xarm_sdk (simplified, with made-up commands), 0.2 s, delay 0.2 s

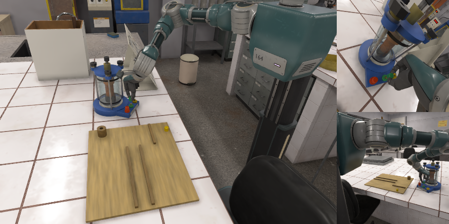R 439 -416 78, 0 0 -100, 12 -99 0, 5, tips 15 32 124, 16 59 125, 7 45 63, -10 42 56, -22 42 51. Base. Camera 785 511 644, -43 -72 -55, -87 49 4
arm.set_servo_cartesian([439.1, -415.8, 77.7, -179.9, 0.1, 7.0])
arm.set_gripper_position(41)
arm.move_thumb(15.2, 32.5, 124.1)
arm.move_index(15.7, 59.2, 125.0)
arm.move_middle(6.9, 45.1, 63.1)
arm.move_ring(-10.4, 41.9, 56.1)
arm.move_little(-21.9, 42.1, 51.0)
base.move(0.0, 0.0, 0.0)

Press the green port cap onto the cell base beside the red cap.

arm.set_servo_cartesian([438.6, -416.3, 73.8, -179.1, 0.3, 7.0])
arm.set_gripper_position(0)
arm.move_thumb(17.1, 52.1, 116.9)
arm.move_index(18.9, 41.0, 117.5)
arm.move_middle(6.8, 44.6, 63.3)
arm.move_ring(-10.0, 41.4, 56.6)
arm.move_little(-21.4, 41.8, 51.2)
base.move(-0.1, 0.0, 0.0)
